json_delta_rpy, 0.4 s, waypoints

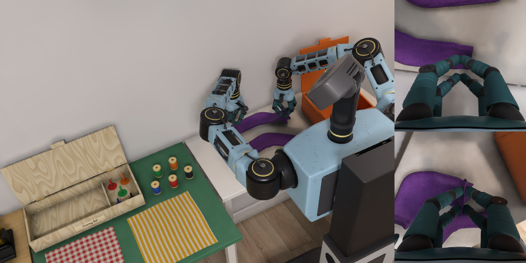R 531 -124 860, -1 0 -100, -71 -70 1, 0, tips 19 -2 131, 19 14 131, -19 11 132, -19 -5 131. L 588 77 863, 0 -1 -100, -18 98 0, 0, tips 19 5 131, 19 -7 132, -19 -6 131, -19 6 131. Base. Camera -580 602 2042, 69 -21 -69, -40 -91 -12

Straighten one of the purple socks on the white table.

{"right": {"position": {"x": 0.1, "y": 0.0, "z": -0.1}, "thumb": {"thumb_x": 0.0, "thumb_y": 30.5, "thumb_z": -23.7}, "index": {"index_x": 0.0, "index_y": -45.1, "index_z": -35.8}, "middle": {"middle_x": 0.0, "middle_y": -44.6, "middle_z": -36.9}, "ring": {"ring_x": 0.0, "ring_y": 41.8, "ring_z": -38.8}}, "left": {"position": {"x": 4.4, "y": -4.1, "z": -35.8}, "grip": 0.27, "thumb": {"thumb_x": 0.0, "thumb_y": 17.0, "thumb_z": 0.7}, "index": {"index_x": 0.0, "index_y": -15.5, "index_z": -0.1}, "middle": {"middle_x": 0.0, "middle_y": -17.0, "middle_z": -0.3}, "ring": {"ring_x": 0.0, "ring_y": 16.9, "ring_z": -0.3}}, "base": {"forward": -0.2, "left": 0.0, "turn_left": 0.0}}
